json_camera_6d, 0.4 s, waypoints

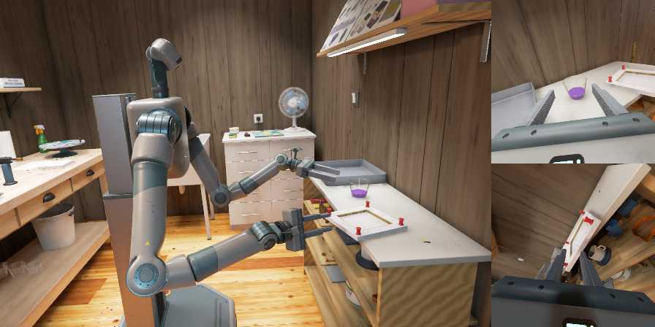R 276 201 1039, 87 -7 49, 10 99 -5, 35. L 405 55 1378, 89 24 -39, -44 26 -86, 94. Base. Camera 1303, -5 -97 -25
{"right": {"position": [0.276, 0.201, 1.039], "rotation": [0.484, -0.093, -0.870, 0.102, 0.994, -0.050], "gripper": 0.035}, "left": {"position": [0.405, 0.055, 1.378], "rotation": [0.105, -0.937, -0.333, -0.440, 0.256, -0.861], "gripper": 0.094}, "base": [0.000, 0.000, 0.000]}

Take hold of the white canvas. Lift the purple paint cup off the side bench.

{"right": {"position": [0.277, 0.208, 1.045], "rotation": [0.298, 0.224, -0.928, 0.048, 0.967, 0.249], "gripper": 0.035}, "left": {"position": [0.427, 0.079, 1.365], "rotation": [0.114, -0.936, -0.332, -0.462, 0.246, -0.852], "gripper": 0.094}, "base": [0.000, 0.000, 0.000]}
